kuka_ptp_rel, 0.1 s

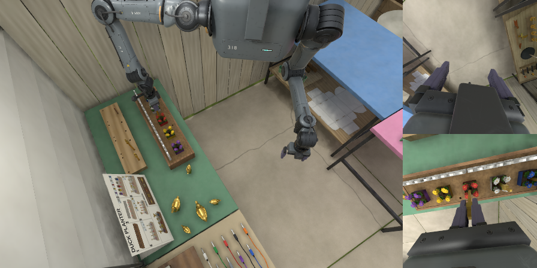R joints 34 96 -103 116 -22 -19 -34, 126 -492 1024, 0 0 -100, -77 -64 0, 13. L joints -21 -4 13 108 -9 -87 -4, 300 300 978, 0 0 -100, 0 -100 0, 94. Torso joints 723. Base. Camera 809 -29 2117, -45 -13 -89, -18 98 -6

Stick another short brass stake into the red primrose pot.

R: PTP_REL {A1 -0.50, A2 -1.38, A3 -0.32, A4 -1.39, A5 0.89, A6 0.04, A7 0.01}
R: GRIP(0.3)
L: PTP_REL {A1 -0.02, A2 0.00, A3 -0.05, A4 -0.02, A5 0.01, A6 0.02, A7 0.03}
